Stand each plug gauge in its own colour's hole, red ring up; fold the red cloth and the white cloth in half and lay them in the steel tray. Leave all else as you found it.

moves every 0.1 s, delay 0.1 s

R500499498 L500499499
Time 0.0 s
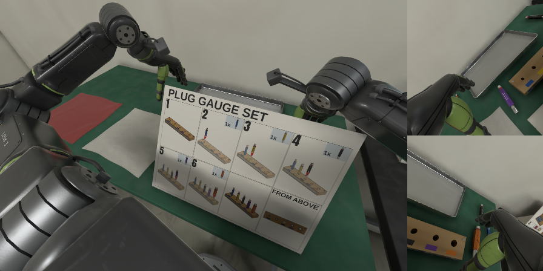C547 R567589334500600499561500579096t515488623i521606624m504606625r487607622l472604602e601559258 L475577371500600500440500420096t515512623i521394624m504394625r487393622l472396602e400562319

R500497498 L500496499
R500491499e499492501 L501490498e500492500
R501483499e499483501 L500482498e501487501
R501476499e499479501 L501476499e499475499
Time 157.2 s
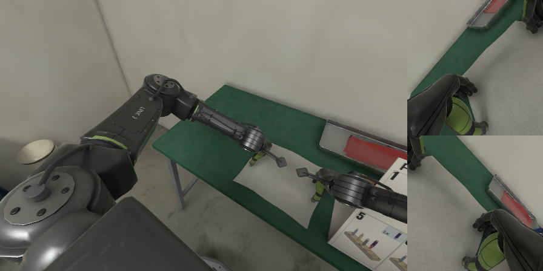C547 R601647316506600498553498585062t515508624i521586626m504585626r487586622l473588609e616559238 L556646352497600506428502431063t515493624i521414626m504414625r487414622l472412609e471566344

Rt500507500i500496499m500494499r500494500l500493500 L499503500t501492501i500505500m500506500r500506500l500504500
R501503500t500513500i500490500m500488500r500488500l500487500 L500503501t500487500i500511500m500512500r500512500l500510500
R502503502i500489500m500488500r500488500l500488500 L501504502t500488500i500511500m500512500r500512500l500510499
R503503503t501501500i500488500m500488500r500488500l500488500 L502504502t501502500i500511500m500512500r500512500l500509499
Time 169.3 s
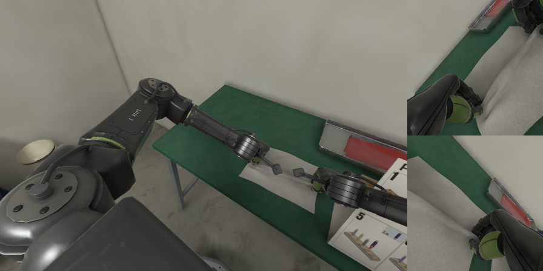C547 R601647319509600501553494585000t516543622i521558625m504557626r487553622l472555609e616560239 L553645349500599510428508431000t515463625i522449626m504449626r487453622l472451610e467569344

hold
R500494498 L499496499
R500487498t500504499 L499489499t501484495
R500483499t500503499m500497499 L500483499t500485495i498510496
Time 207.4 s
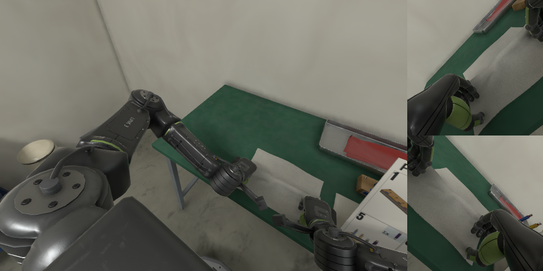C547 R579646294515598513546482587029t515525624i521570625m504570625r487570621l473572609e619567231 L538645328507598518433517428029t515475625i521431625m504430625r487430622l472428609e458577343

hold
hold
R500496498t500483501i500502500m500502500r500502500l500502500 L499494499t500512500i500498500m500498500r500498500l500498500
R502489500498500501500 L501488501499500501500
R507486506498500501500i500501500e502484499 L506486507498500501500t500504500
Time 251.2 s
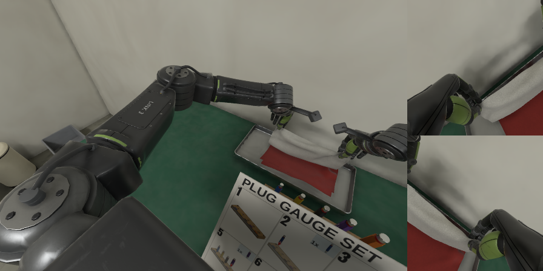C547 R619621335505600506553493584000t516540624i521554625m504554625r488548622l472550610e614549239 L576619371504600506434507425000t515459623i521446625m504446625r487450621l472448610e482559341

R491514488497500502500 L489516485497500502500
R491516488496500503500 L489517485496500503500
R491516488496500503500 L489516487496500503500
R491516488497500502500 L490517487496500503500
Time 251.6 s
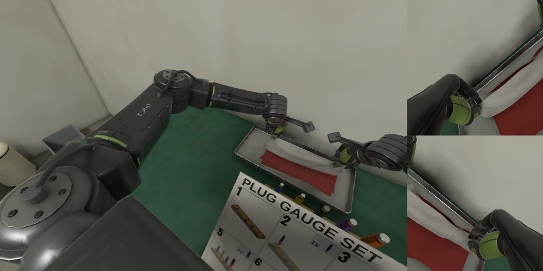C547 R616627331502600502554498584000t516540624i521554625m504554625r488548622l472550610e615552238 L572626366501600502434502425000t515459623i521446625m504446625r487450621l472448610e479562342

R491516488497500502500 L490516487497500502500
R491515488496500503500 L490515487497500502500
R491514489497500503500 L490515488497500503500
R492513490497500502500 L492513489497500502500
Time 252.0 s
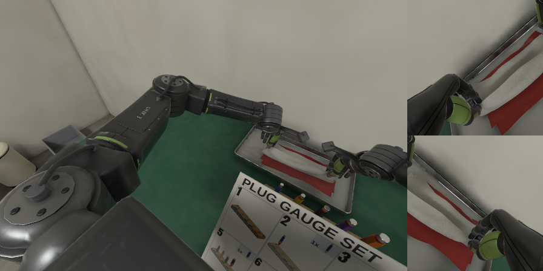C547 R612635325497600496553505584000t516540624i521554625m504554625r488548622l472550610e616555237 L568635359497600496434495425000t515459623i521446625m504446625r487450621l472448610e477566342

R495507493 L495507493498500501500
Le501497500
Re498498504
hold
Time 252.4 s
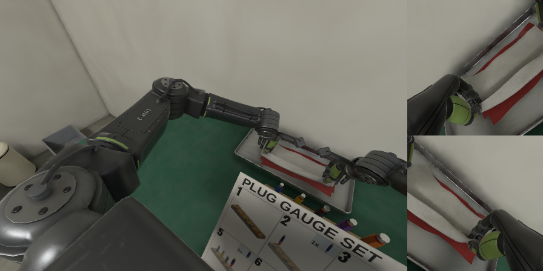C547 R610639322495600493553509584000t516540624i521554625m504554625r488548622l472550610e616556237 L565639357495600493434491426000t515459623i521446625m504446625r487450621l472448610e477567342

hold
hold
R499500498 L498500498
R498500497t500502499i500499499m500502500r500504500l499504500 L497500496t501500500i500501499m500498500r500497501l499497500
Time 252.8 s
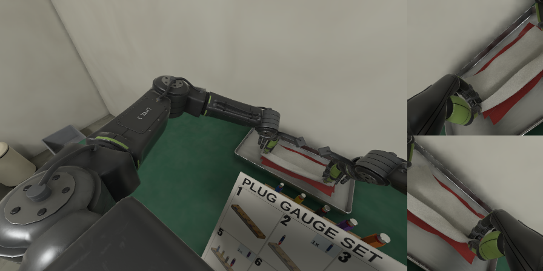C547 R610639323495600493553509584000t516540624i521554625m504554625r488548622l472550610e616555237 L565639356495600493434491426000t515459623i521446625m504446625r487450621l472448610e477566342

R497500496t500494500i500507500m499508500r500511501l499509500 L497500496t500508501i500493500m500492501r500491500l499490500
R496500495t499488501i500513501m500512501r500514500l499516500 L497500496t500513502i500488500m500488501r500487500l500484500
R495500494t499487501i500512501m500511501r500515500l501512500 L496500495t500513502i500488501m500490501r501490499
R494499493m500506500r500509499l500508500 L494500493t500508501m500494500r500490500l501492500
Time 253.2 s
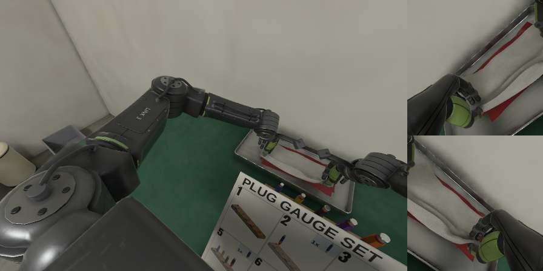C547 R609639321495600493553509584011t515535624i521560625m504561625r487558622l471559610e616556236 L565639355495600493434491426012t515466624i521440625m504438625r487442621l472438610e476566343

R493499490r500505500l501505500 L492499490
R492498488r500502500 L491497488
R492493488 L491493489
R492486490 L493487490
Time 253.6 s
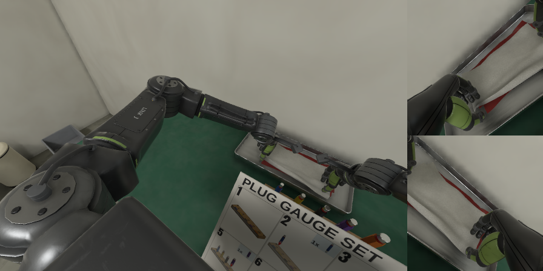C547 R606639317495600493553509584026t515526624i521567626m504567625r487568622l472569610e618555234 L561639351495600493434492426026t515474625i521433626m504433625r487432621l473431610e474566343

R495477492 L494478493
R497469493e502481492 L494469495
R499465487e503478487 L488465495
R500464480e505479479 L481463494
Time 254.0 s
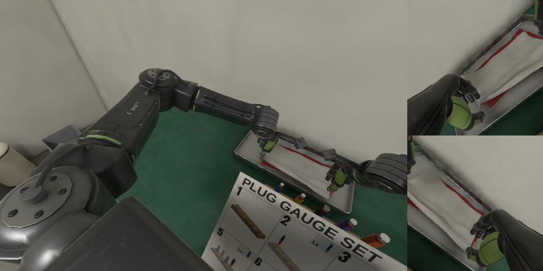C547 R604628313495600493553508584026t515526624i521567626m504567625r487568622l472569610e619550230 L558628348495600493434492426026t515474625i521433626m504433625r487432621l473431610e470562344

R500462471e506480471 L472461493
R501460464e507481461 L465460492
R502459460e505482457 L461459491
R503460460 L462460491
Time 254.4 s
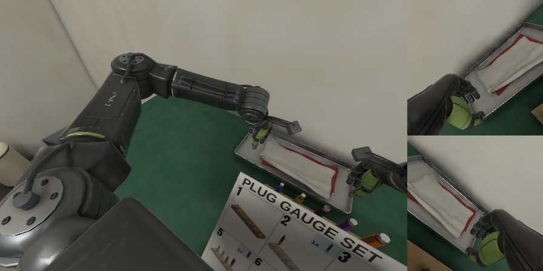C547 R605611300495600494554508584026t515526624i521567626m504567625r487568622l472569610e622541216 L545611345495600493434492425026t515474625i521433626m504433625r487432621l473431610e458553345

R502468468 L469468493
R502478478 L478478495
R501489489 L489489498
R501496496 L497496500
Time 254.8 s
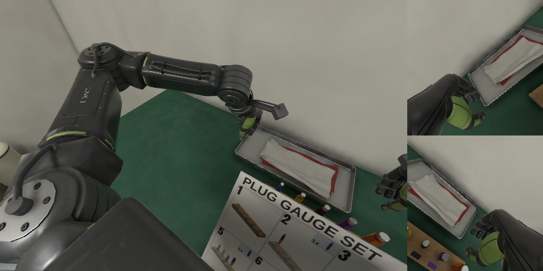C547 R606600289495600494553508584026t515526624i521567626m504567625r487568622l472569610e623536201 L534600343496600493434492425026t515474625i521433626m504433625r487432621l473431610e445548344

R500499499
hold
hold
hold
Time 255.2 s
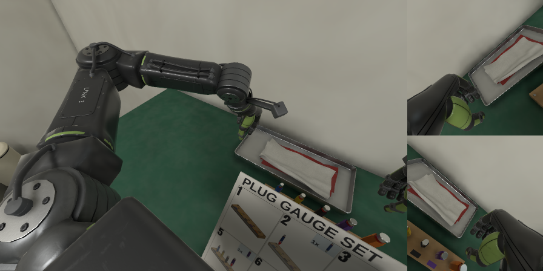C547 R606599288495600493553509584026t515526624i521567626m504567625r487568622l472569610e623536199 L533599343495600493434491426026t515474625i521433626m504433625r487432621l473431610e443548343

hold
hold
hold
hold
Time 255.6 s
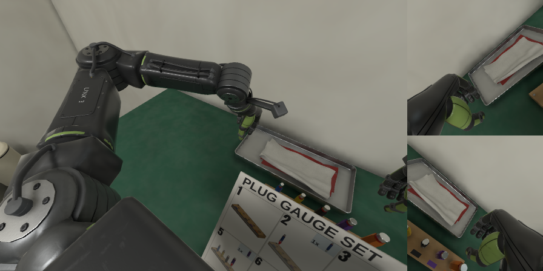C547 R606599288495600493553509584026t515526624i521567626m504567625r487568622l472569610e623536199 L533599343495600493434491426026t515474625i521433626m504433625r487432621l473431610e444548343

hold
hold
hold
hold
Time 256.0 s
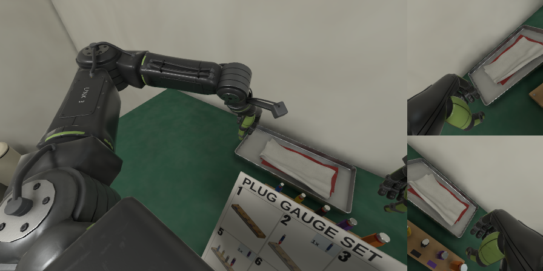C547 R606599288495600493553509584026t515526624i521567626m504567625r487568622l472569610e623536199 L533599343495600493434491426026t515474625i521433626m504433625r487432621l473431610e444548343

hold
hold
L499499499
done
